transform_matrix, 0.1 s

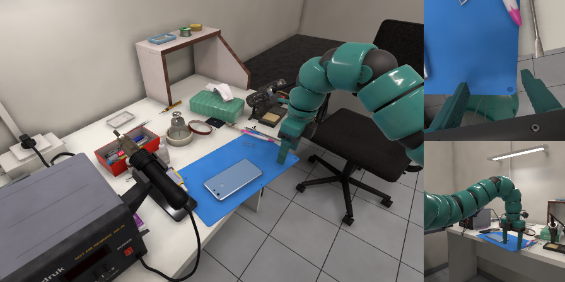R 537 207 27, -1 7 -100, 70 -71 -6, 70. Camera 75 454 472, 77 -6 -64, -9 -100 -2
matrix: 0.711 0.704 -0.009 0.537 0.702 -0.708 0.072 0.207 0.044 -0.057 -0.997 0.027; gripper: 0.070

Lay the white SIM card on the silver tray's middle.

matrix: 0.711 0.703 -0.009 0.538 0.702 -0.709 0.072 0.206 0.044 -0.057 -0.997 0.023
